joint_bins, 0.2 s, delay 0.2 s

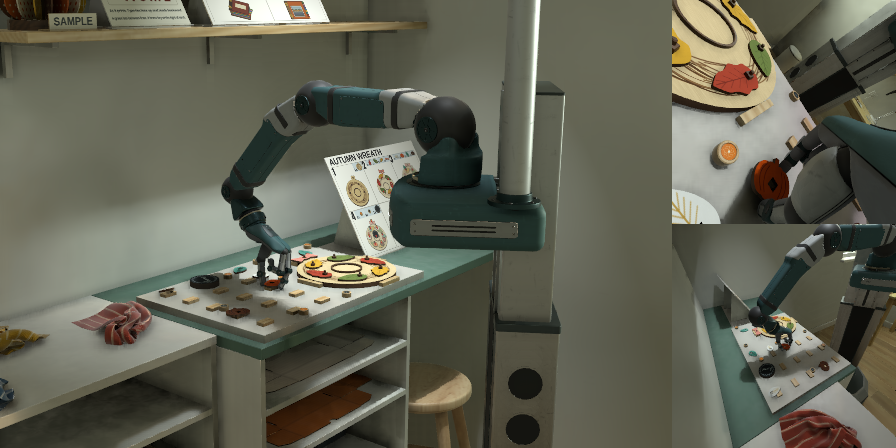R joints 38 81 55 83 163, 451 -310 34, 7 17 -98, -91 41 0, 21, tips 15 22 124, 15 71 125, 6 44 68. Torso joints 767. Base. Camera 65 1711 676, 11 -96 -24, -99 -12 0

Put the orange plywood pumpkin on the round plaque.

128 123 133 128 128 14 128 128 128 128 128 128 128 128 128 128 128 128 128
